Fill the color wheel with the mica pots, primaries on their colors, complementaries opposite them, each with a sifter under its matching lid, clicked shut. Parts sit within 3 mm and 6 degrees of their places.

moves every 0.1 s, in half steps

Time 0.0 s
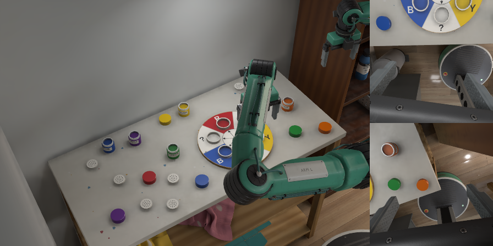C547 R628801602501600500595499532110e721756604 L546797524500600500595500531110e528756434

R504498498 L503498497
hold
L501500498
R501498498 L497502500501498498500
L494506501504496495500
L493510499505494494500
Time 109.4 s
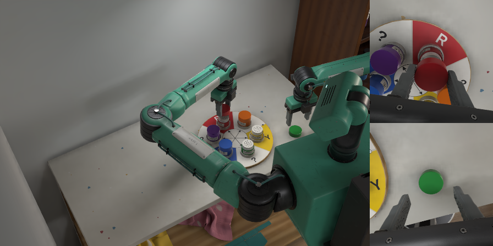C547 R593851574500600500592500538070e685783586 L523844586500600500562500579050e464782513

hold
hold
L498498496
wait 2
R498498499
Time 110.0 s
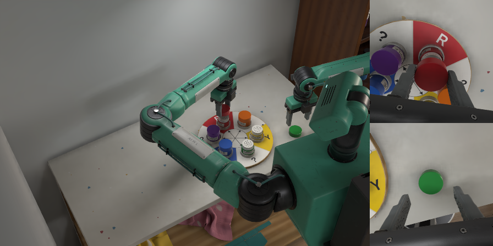C547 R593851574500600500593500538070e685783586 L523844585500600500562500579050e464782513

hold
R500502497 L501502498
R500520497 L501516498
R500540497 L501532498
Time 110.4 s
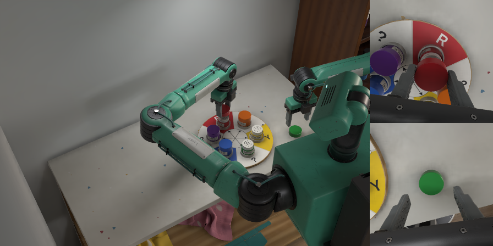C547 R593853574500600500592500538070e684784586 L523846585500600500562500579050e464783513

R500554500 L500538500
R500558500 L498534499
R500550497 L500526497
R500534497 L501524496
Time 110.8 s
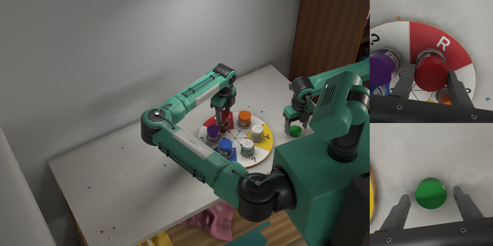C547 R593864574500600500592500538070e683791587 L523853585500600500562500579050e464786513

L500524497
R500502500 L498520499
L498522499
L498520499
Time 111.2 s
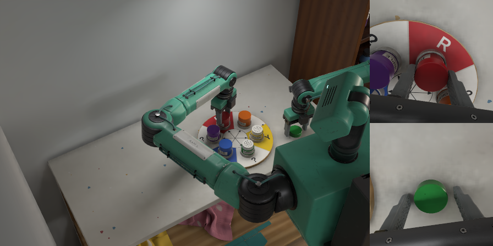C547 R593866574500600500592500538070e683792587 L523854585499600501562500579050e464788513

R498500499 L498512499
R498500499500498500468 L498502499e502496501
L500500497
R501498498500500500500
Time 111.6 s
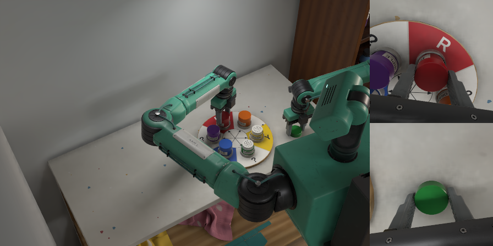C547 R592867574500600500592500539052e683792587 L523854586500600500562500579050e464787513

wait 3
L500498497500500500500
hold
R500498497
hold
L501498498500500500520
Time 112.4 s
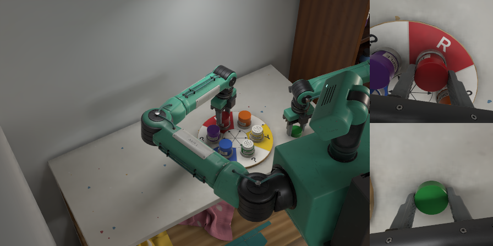C547 R593867574500600500592500538049e683792587 L523854585499600501562500579050e464787513

hold
hold
hold
R500496497 L500496497
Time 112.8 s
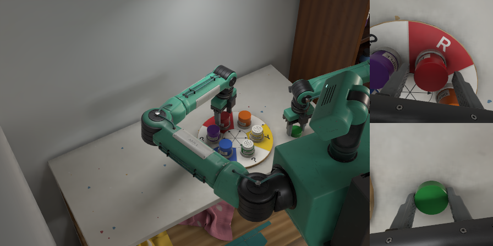C547 R593867574500600500592500539049e683792587 L523854586499600501562500579070e464787513

R500474497 L497476497498500499500
R498446499 L490452500
R488422493 L463444504
R471410482 L432452507
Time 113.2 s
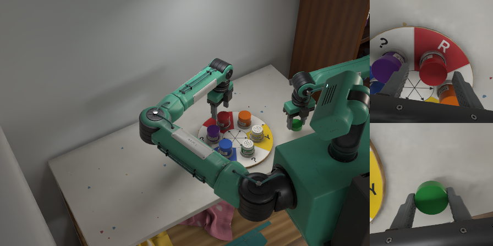C547 R591854574500600500592500538049e683787587 L518845587500600500562500579070e463784512

R446422468 L407468512
R425448459e412470519 L399486513e479496472
R412474453e395480517 L398496514e480498474
R408488451e389492512 L399500513e485502480
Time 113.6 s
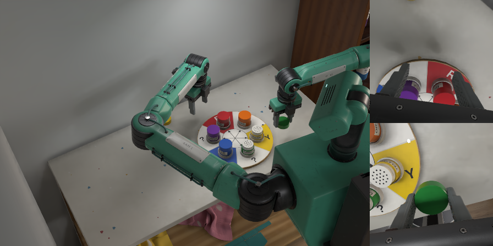C547 R574844565501600500592500539049e666780590 L496842590500600500562500579070e458782506

R408496448e388500507 L402506513e490510487
R408498448 L400510514e492512488
R408500448 L403518514e497514497
R410500449 L405526512e500518503
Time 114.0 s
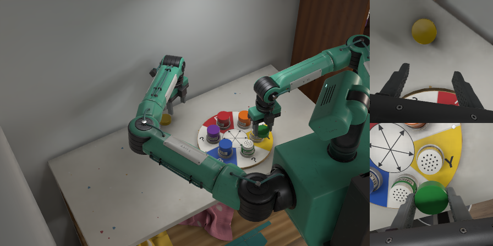C547 R554844554500600500592500538049e642780591 L475846594500600499562500579070e455784503

R422498457 L421528511e503516505
R438498465 L440524507e505518509
R467498481 L468512505502500501500
R491498492
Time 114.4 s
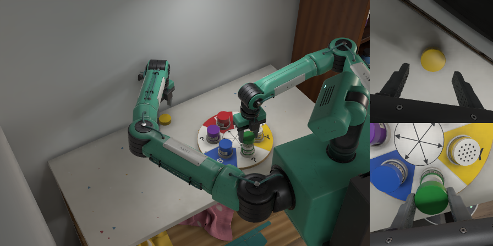C547 R542844548500600500592500539049e627780588 L463851596500600500562500579070e455787503

L503496500
hold
hold
hold
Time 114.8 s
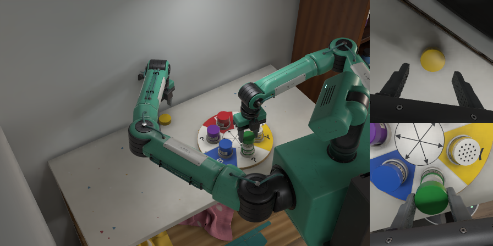C547 R542844548500600500592500538049e627780588 L463850596500600500562500579070e455787503

hold
L506496499
hold
hold
hold
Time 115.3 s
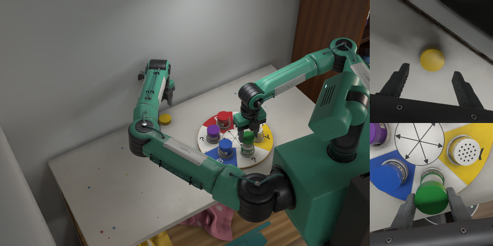C547 R542844548500600500592500539049e626780588 L463850596500600500562500579070e455787503

R503516500 L503518500
R504534501 L503540500
R503540503 L502556501
R502534501 L502558501
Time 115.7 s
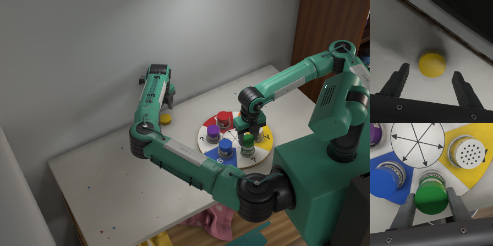C547 R542850549500600500592500538049e626784588 L463858596500600500562500579070e456791503

R501526498 L503548500
R503522497 L504532498
R504520498 L504512498
R503520500 Le505500507
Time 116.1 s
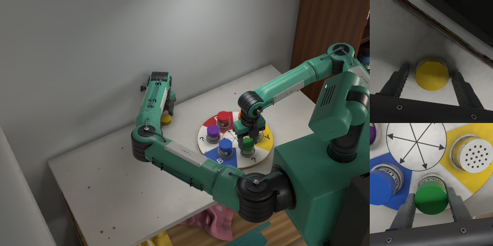C547 R542854548500600500592500538049e626786588 L464866597500600500562500578070e456795504

R503522500
L500500500
R503510500
R503500500
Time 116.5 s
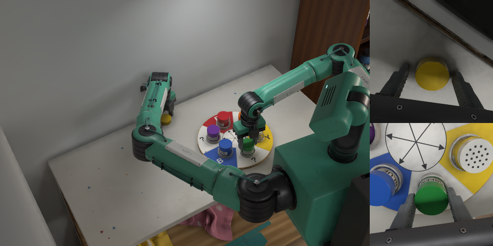C547 R542855548500600500592500538049e626786588 L464866596500600500562500579070e457795504

R503498500 L503496500500500500469
hold
hold
hold
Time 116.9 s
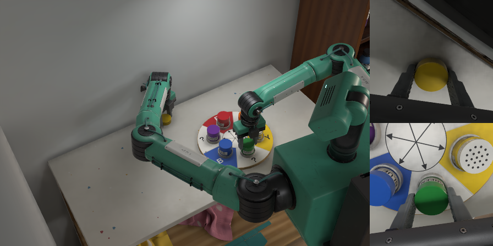C547 R542855549500600500592500539049e626786588 L464866597500600500562500579050e456794504

L501498498
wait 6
R504498498
hold
hold
hold
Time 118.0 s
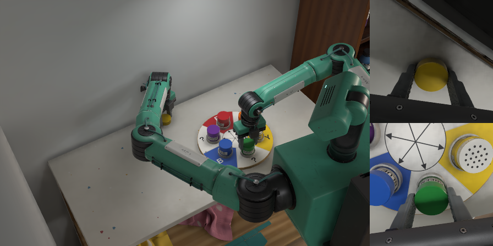C547 R543855548500600500592500539049e626786588 L464866597500600500562500579050e456794504

R501498498500500500521
hold
R503498500
R503498500
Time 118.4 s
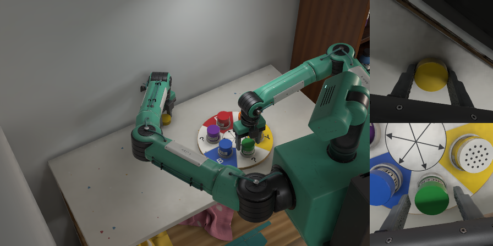C547 R542855548500600500592500539070e626786588 L464866597500600500562500579050e456794504

R503482500 L503480500
R506454499 L504450498
R525436505 L515424494
R555436514 L534410489
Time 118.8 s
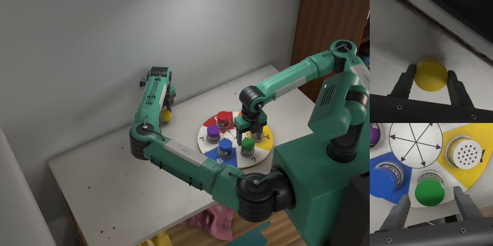C547 R543849549500600500592500539070e629782589 L464860597500600500562500579050e455791503

R583450524 L559418481e497456495
R597472530 L584442476
R603490532 L599468470
R603496532e614498503 L606488468
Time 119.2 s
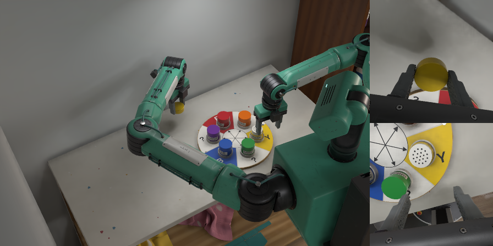C547 R564840555499600500592500538070e650779591 L481845591500600500562500579050e454784501

R603498532e613496495 L608496467
R603498532 L608498467
R603498532 L608498467e513496519
R603498532 L608498467e518496525
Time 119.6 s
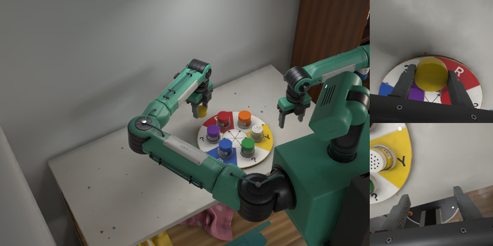C547 R586840563500600500592500539070e676778588 L503844584500600500562500579050e455783503

R603500532501500498540 L608498467e521494528
R601500531 L608498467
R591498528 L605498467
R575498522 L605498467
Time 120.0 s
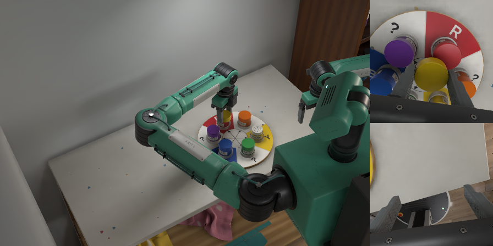C547 R605840569500600500592500539102e700781579 L523844577500600500562500579050e461782509

R548498514 L606498465
R519498505 L605498467
L593498468e545492542
R498500499e497496500 L576500474e541494539
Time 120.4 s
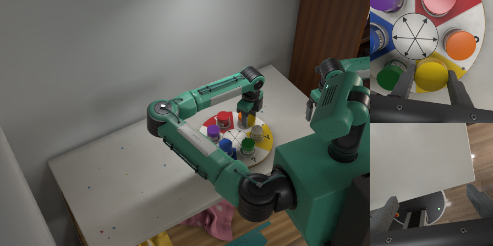C547 R614840572500600500592500539110e707782575 L548844569500600500562500579050e470781518

L552498481
R500496497500500500500 L523498491
R498498496
hold
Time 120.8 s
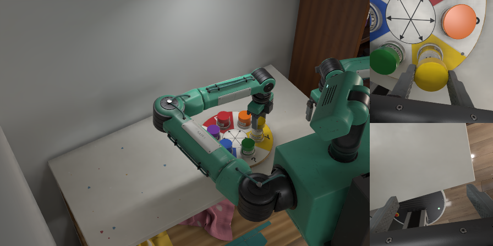C547 R614840572500600500592500539110e707781575 L555844567500600500562500579050e473781522

hold
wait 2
R497498497 L497498497
L495498496
hold
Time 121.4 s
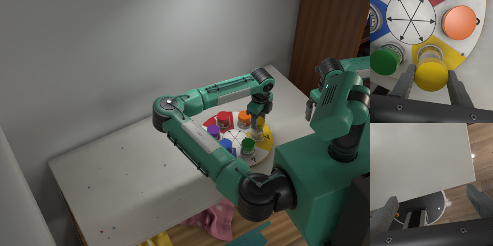C547 R614840572500600500592500539110e707781575 L554844567500600500562500579050e473781521

hold
hold
L500516497
L497534497
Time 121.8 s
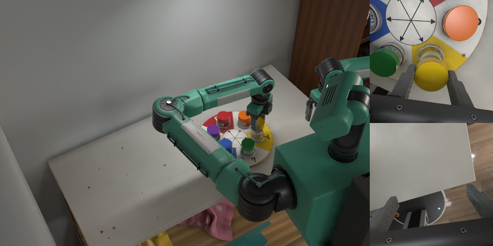C547 R614840572500600500592500539110e707781575 L554847567500600500562500579050e473781521

L497540497
L497534497
L500526497
L500522497
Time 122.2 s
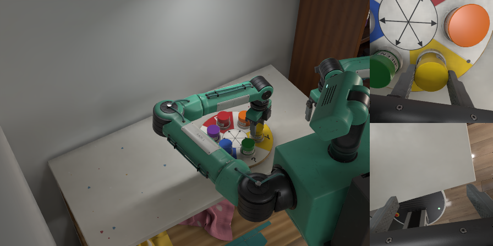C547 R614840572500600500592500539110e707781575 L554854567500600500562500579050e473786522

L500522497
L498522499
R498500499 L498524499
L498520499
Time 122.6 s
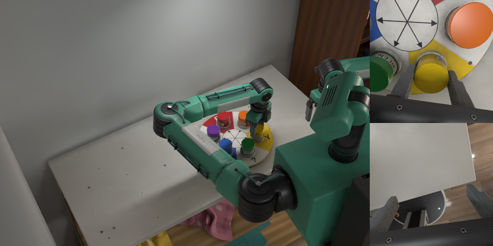C547 R614840572500600500592500539110e707781575 L554856567500600500562500579051e473787522

L498504499
L498496499
L498494499
hold
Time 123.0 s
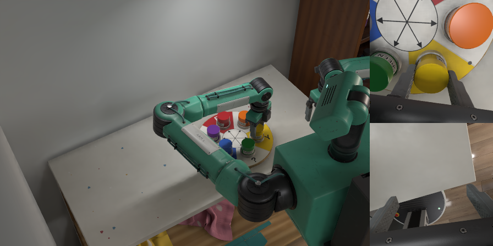C547 R613840572500600500592500539110e707781575 L554855567500600500562500579050e473787522

hold
hold
hold
L500498497500500500520
hold
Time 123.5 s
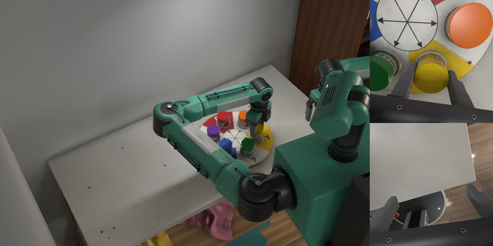C547 R614840572500600500592500539110e707781575 L554855567500600500562500579051e473787522

hold
hold
L498490499
L497466497e498476499
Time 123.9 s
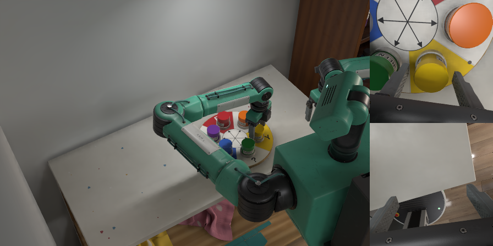C547 R614840572500600500592500539110e707781575 L554854567500600500562500579070e473787522

L491442492
L465432479
L439442468
L416458460
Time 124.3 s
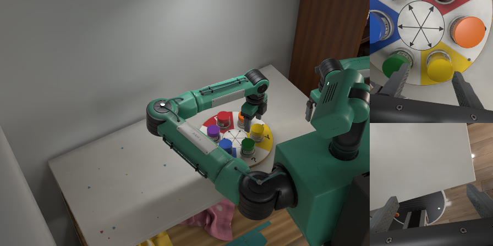C547 R614840572500600500592500539110e707780575 L547842563500600500562500579070e467779516

L407480455
L404492453e438498418
L404498453e443500415
L404498453e444504407
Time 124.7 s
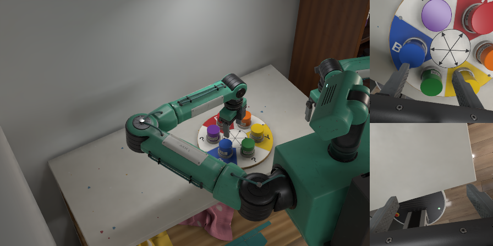C547 R613840572500600500592500539110e707781575 L527840554500600500562500579070e452779497

L404496453e453504409
L406500451e458508409
L404500453500500503540e462506404
L406500454
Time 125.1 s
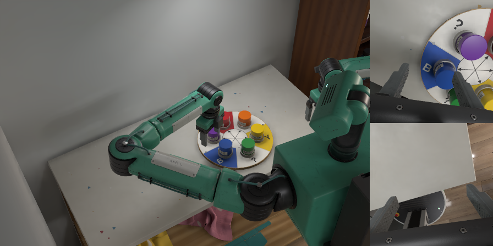C547 R613840572500600500592500539110e707781575 L506839545500600500562500578080e442780476

L410498455
L424498461
L443498472
L473498486
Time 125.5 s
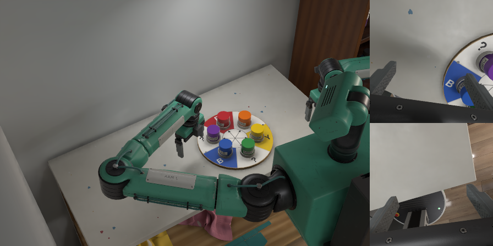C547 R613840572500600500592500539110e707781575 L489839537500600500562500578110e438782459

L494498495
hold
hold
hold
L501500498
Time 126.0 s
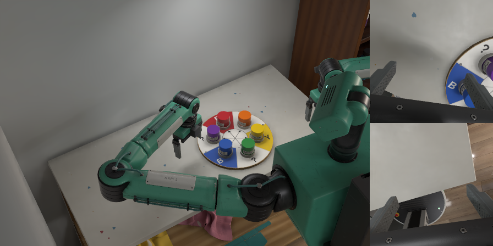C547 R613840572500600500592500539110e707781575 L488839537500600500562500579110e437782458

hold
hold
L503498500
hold
